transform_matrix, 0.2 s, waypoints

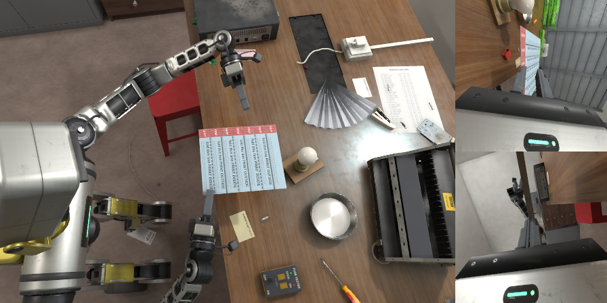R 399 79 159, 17 99 0, 0 0 -100, 0. L 519 341 199, 26 -90 -33, -13 -38 92, 20. Camera 433 -118 1001, 3 36 -93, 100 -5 1
right matrix: 0.985 -0.001 0.172 0.399 -0.172 -0.003 0.985 0.079 0.000 -1.000 -0.003 0.159; gripper: 0.000
left matrix: 0.956 -0.127 0.264 0.519 0.200 -0.376 -0.905 0.341 0.215 0.918 -0.334 0.199; gripper: 0.020

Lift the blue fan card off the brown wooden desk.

right matrix: 0.988 -0.001 0.154 0.421 -0.154 -0.003 0.988 0.034 0.000 -1.000 -0.003 0.177
left matrix: 0.973 -0.095 0.210 0.516 0.178 -0.267 -0.947 0.301 0.146 0.959 -0.243 0.202
